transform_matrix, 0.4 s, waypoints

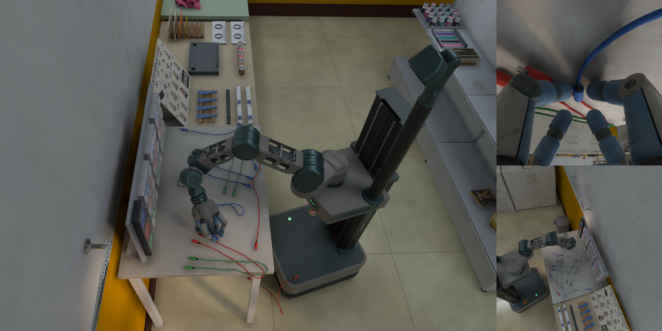R 594 83 827, -17 57 -80, -84 34 42, 30, tips 0 -24 157, 25 0 157, 0 25 157, -26 0 158. Base. Camera 750 764 2189, -23 -57 -79, -94 33 4
matrix: -0.512 -0.841 -0.175 0.594 -0.748 0.337 0.572 0.083 -0.422 0.424 -0.801 0.827; gripper: 0.030; thumb: 0.000 -0.024 0.157; index: 0.025 0.000 0.157; middle: 0.000 0.025 0.157; ring: -0.026 0.000 0.158
base: 0.000 0.000 0.000

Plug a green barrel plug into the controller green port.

matrix: -0.514 -0.840 -0.175 0.594 -0.747 0.338 0.572 0.083 -0.421 0.425 -0.801 0.826; gripper: 0.012; thumb: 0.000 -0.016 0.156; index: 0.014 0.000 0.155; middle: 0.000 0.014 0.155; ring: -0.014 0.000 0.156
